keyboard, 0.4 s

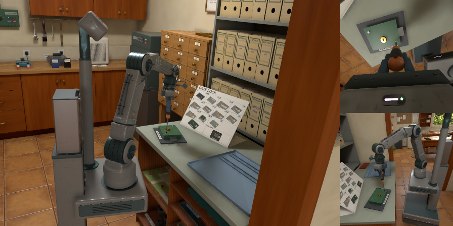R 25 547 1558, -1 100 1, 10 1 -100, 32. Base. Camera 750, 2 35 94, 100 -7 0

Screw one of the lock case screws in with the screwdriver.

> w2 e51 x10
